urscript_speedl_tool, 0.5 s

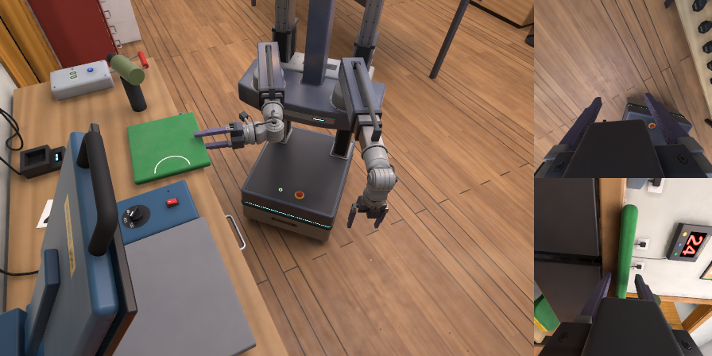R -215 735 762, -98 0 -19, 0 -100 0, 44. L 318 973 603, 0 100 0, -100 0 1, 80. Camera 1596, 0 77 64, 100 1 0

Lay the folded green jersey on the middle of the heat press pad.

speedl(in_tool([0.000, 0.000, 0.000, 0.00, 0.00, 0.00]), a=5) # right
rq_move(255) # right
speedl(in_tool([0.000, 0.000, 0.000, 0.00, 0.00, 0.00]), a=5) # left
rq_move(0) # left
